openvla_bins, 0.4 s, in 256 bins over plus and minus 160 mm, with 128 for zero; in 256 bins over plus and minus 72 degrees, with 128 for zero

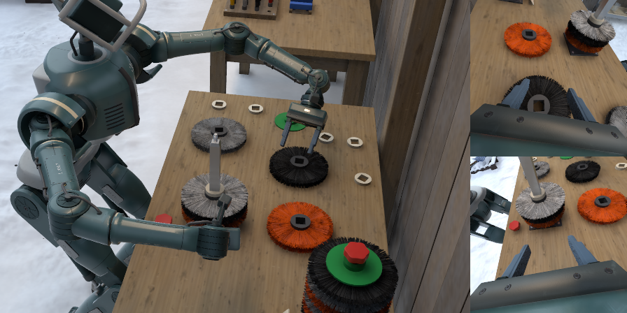R -45 185 1447, 0 6 100, 100 4 0, 74. L 180 -30 1807, -34 93 -15, -91 -28 29, 74. Base. Camera 1932, 3 -79 -62

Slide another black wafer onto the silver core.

128 128 128 128 128 128 172 139 124 137 128 127 126 171 128 128 128
